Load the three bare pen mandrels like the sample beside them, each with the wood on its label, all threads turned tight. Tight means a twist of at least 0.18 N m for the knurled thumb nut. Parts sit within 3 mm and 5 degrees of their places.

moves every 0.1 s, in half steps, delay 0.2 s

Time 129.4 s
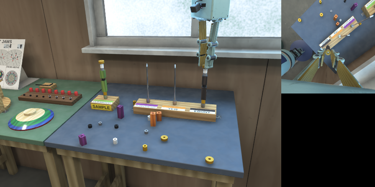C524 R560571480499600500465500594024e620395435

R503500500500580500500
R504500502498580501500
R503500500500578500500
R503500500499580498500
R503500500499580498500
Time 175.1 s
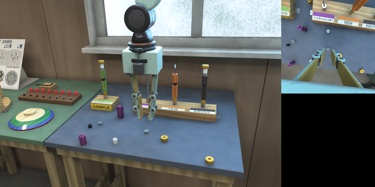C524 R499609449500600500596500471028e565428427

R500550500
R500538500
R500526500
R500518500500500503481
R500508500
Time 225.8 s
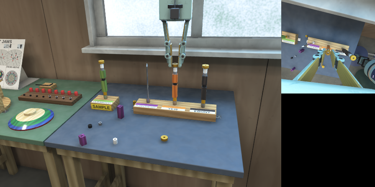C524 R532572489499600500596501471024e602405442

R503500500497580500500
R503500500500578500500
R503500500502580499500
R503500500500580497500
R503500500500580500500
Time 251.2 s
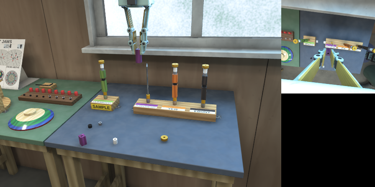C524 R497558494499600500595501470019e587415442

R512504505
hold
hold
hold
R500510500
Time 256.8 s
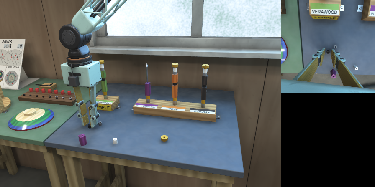C524 R442623464500600500592500461029e536473435

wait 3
R500502500500500500493
hold
hold
R503480500
R504456502
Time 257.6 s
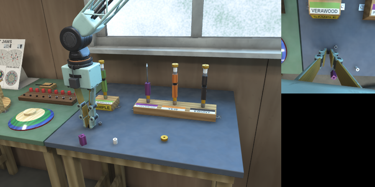C524 R442624464500600500592500461015e536473434

R516428510
R532418517
R551418528499498498500
R566426536
R573434541499496496500
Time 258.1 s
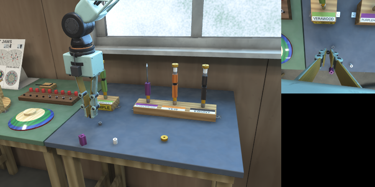C524 R446610466498600501592502461015e542462434

R574434543498496494500
R574434543498496494500
R574436543499496496500
R574436543499496496500
R574436543501494494500
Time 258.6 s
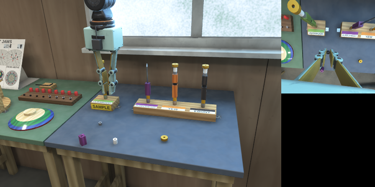C524 R465591477498600500593502464015e558441439

R574436543
R576434541499496496500
R574436543499496496500
R570444541499496496500
R563466536
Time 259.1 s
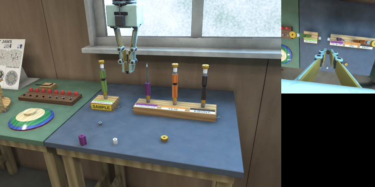C524 R486573488498600500595502468015e575424443

R554488531502498496500
R539504522
R523510515
R511508507500500497500
hold
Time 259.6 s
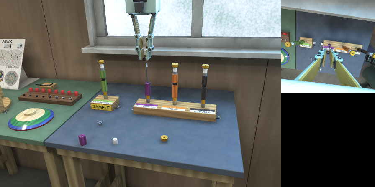C524 R502565497499600500596501471015e587416445

R500500500
hold
hold
hold
R500508500
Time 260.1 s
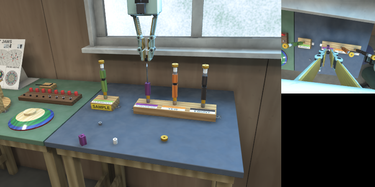C524 R503567498500600500596500471015e587417446

R500518500
R500522500
R500520500
R500532500
R500548500
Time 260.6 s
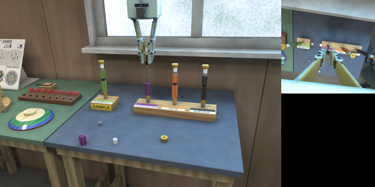C524 R503570498500600500596500471015e586418447

R500562500
R500568500
R500560500
R500546500
R500528500
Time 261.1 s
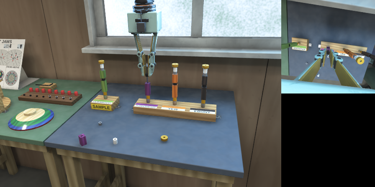C524 R503585498501600500596499471015e580424450

R500518500501500502515
R502508499500500500500
hold
R501500502
hold
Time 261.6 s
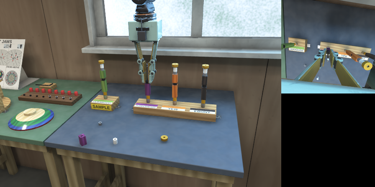C524 R503591498500600500596500471021e577427452

hold
hold
hold
R495498481
R485496460
R472496438
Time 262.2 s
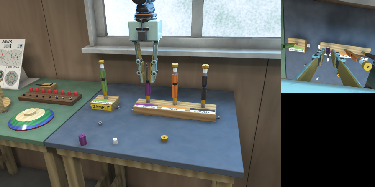C524 R503591498500600500596500471030e578427452

R459500425500502500504
R445508424500510500500
R433516431500518500500
R425524435498522501500
R424524436498522501500
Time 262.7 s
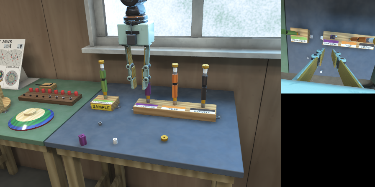C524 R492592480500600501594500465034e572427442

R425522435498524501500
R425522435500524503500
R427522436500524503500
R425522435498524504500
R425524435498524504500
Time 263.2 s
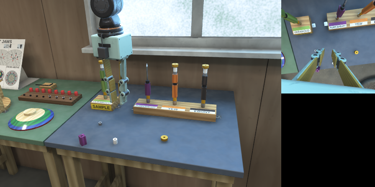C524 R472598461502600501583499445034e558438432

R427522436498524504500
R428522438500522503500
R432522442500522503500
R441518450498520504500
R454514463499516506500
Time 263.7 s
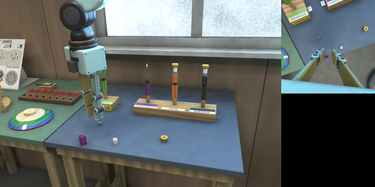C524 R451604444502600501569499427034e545451422

R468508474499512506500
R480506482498508504500
R492502494
hold
R500500500
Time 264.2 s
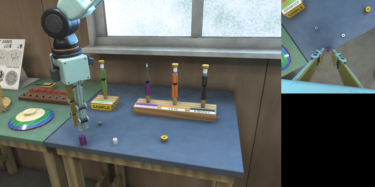C524 R442607436501600500559500419034e539459417

hold
R500504500
R500520500
R500538500
R500550500
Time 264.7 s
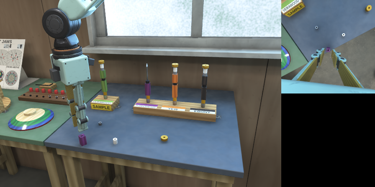C524 R441608436500600500559500419034e539459417

R500550500
R500538500
R500524500501500502480
R500512500
hold
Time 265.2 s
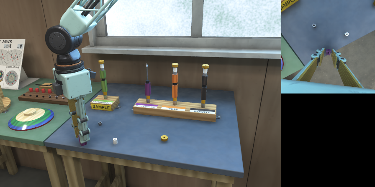C524 R441620436500600500559500419034e535466418

hold
hold
hold
hold
hold
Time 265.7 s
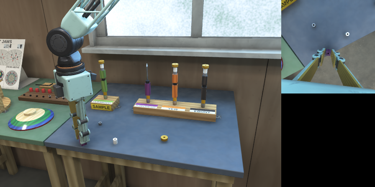C524 R441621435500600500559500419021e535466417

hold
R503480503500500500492
R509458508
R527440527499494498500
R545438546499490498500
R560438560499484498500
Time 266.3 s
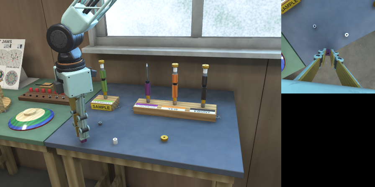C524 R442616436499600500559501419019e537463418

R563438564500480497500
R562440566499480496500
R563440564501480494500
R563442564501478494500
R562442563502478496500
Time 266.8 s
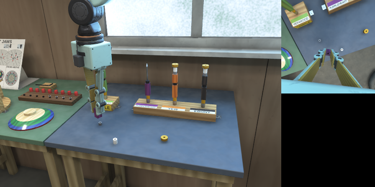C524 R457599452498600500571501429019e551444426

R562440566502480496500
R563440564500480497500
R563440564499478496500
R563440564501478494500
R563440564502478496500
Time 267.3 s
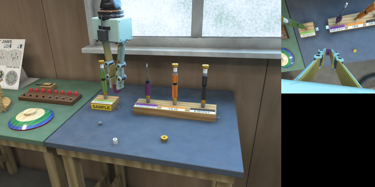C524 R475583469498600500584502445019e566430434

R562442563502480496500
R561442564500480497500
R558448561500482497500
R554470556502486496500
R547492547502492496500
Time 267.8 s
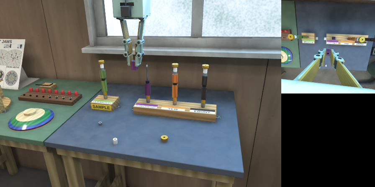C524 R492566487498600500593502464019e582418440

R531508534502496496500
R518508519500498497500
R506506508
R503502503
hold
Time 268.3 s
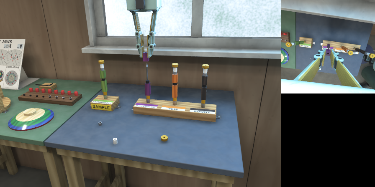C524 R503563497499600499596500471019e588416445

hold
R500510500
R500520500
R500526500
R500530500
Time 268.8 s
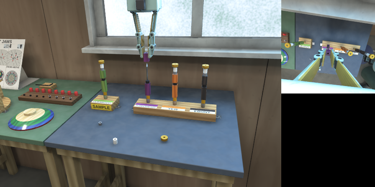C524 R503564498500600500596500471019e588416446

R500546500
R500562500
R500564500
R500556500
R500540500
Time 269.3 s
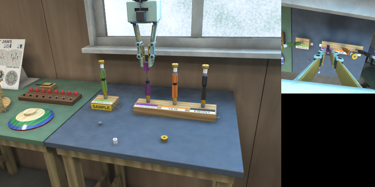C524 R503576498501600500596499471019e583421448

R501524502500500500514
R500510500
R500502500
hold
hold
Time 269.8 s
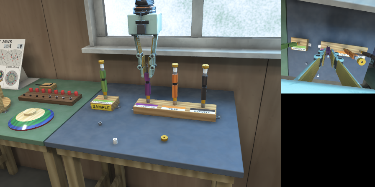C524 R503585498500600500596499471023e580425451

hold
R495498481
R487496459
R476496434
R466500421500500500496
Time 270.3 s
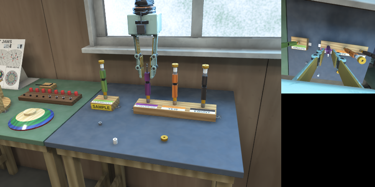C524 R502585495500600499596500471033e580424450

R446514431
R426530452500500500500
R415544466
R412546472
R410546476
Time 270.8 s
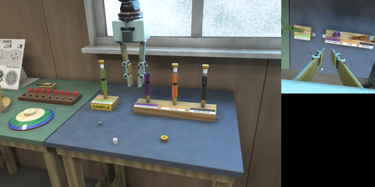C524 R488589478501600500596499471029e571427440

R410546476
R413544476
R418542477
R431538482
R444530486
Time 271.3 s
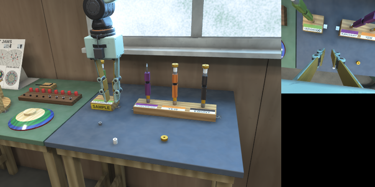C524 R464601471502600500596498471029e553446438

R461520491
R475510495
R489504499
hold
R501500502
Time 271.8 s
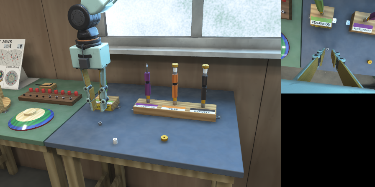C524 R452607468501600500596499471029e545458436

hold
hold
hold
R500514500
R500532500
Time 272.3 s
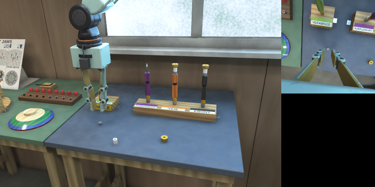C524 R452607468500600500596500471029e545457436

R500548500
R500554500
R500552500
R500540500
R500526500
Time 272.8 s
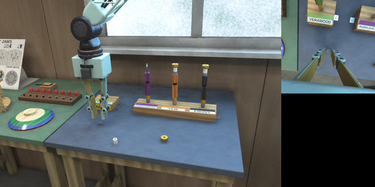C524 R452618468501600500596499471029e542463437

R500518500501500502480
R500510500
R500502500
hold
hold
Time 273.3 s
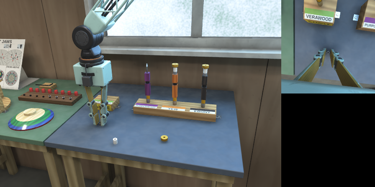C524 R452624468500600500596500471014e540467437

hold
R500500500500500500494
hold
hold
R504480502500500500504
R509456505
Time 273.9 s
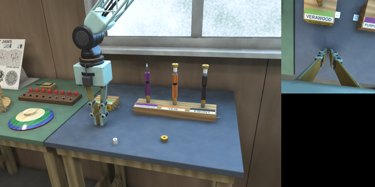C524 R452624468500600500596500471013e540466437

R527432517
R547426529
R561420536
R565420537497500497500
R565422537
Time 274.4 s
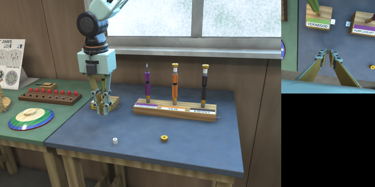C524 R458611472499600501596502471013e547455438

R565424537
R566422539
R566422539
R566422539
R565422537
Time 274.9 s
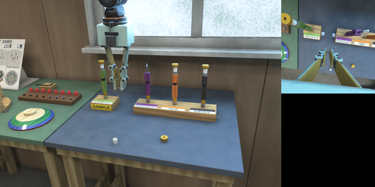C524 R476589482498600500596502471013e564435442

R563422539
R563428539
R559454537
R554482531
R538502523
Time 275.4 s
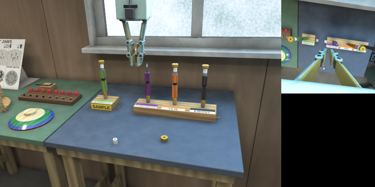C524 R494568492498600500596502471013e582419444

R523506515
R511508507
hold
hold
hold
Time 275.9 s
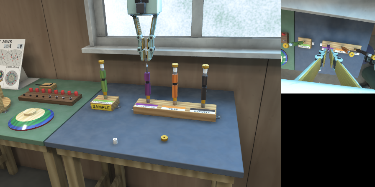C524 R503567498500600500596500471013e587417446

R498510501
R498520501
R500526500
R502524499
R500532500
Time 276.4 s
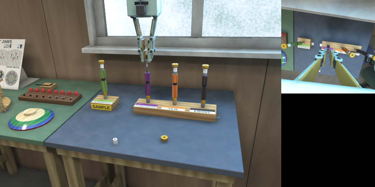C524 R503569498500600500596500471013e586418447

R498542501
R500538500
R503524500501500502515
R500508500
hold
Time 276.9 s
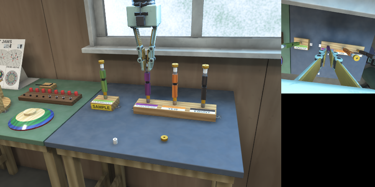C524 R503578498501600500596499471013e582422449

hold
hold
hold
R496498483
R488496461
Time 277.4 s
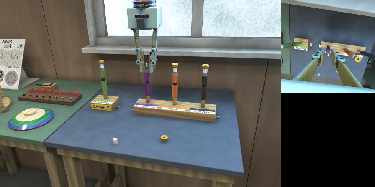C524 R503579498500600500596500471029e582422449

R477498438
R470506423
R464522418
R459536419
R456544422
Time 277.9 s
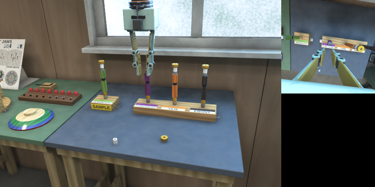C524 R499580485500600501596500471029e580421442

R456544422
R458544423497500503500
R458544423
R458542423
R456544422
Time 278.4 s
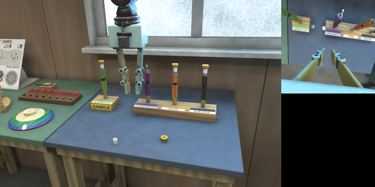C524 R487591464501600501596499471029e568427432

R457542426
R461540431
R467532441
R475526454
R482518468
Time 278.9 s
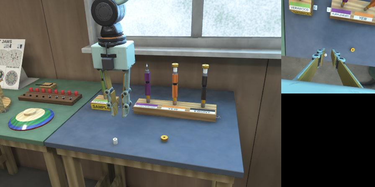C524 R475603443501600501596499471029e556436421

R489512480
R495504491
R499500498
hold
hold
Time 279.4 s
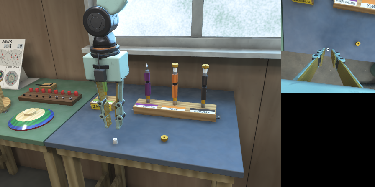C524 R471607435500600500596500471029e552439417

R500516500
R500532500
R500548500
R500550500
R499548498
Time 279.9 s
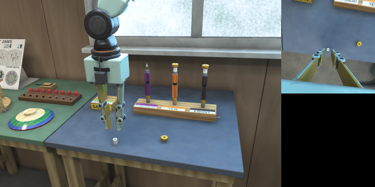C524 R471611435500600500596500471029e551441417

R499538498
R500524500
R501516502500500500481
R500510500
R500504500
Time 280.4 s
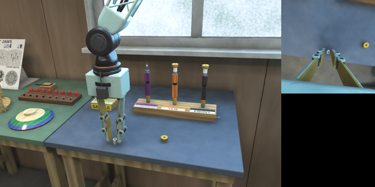C524 R471622435500600500596500471029e546448418

hold
hold
hold
R500500500501500502494
R500500500501500502504
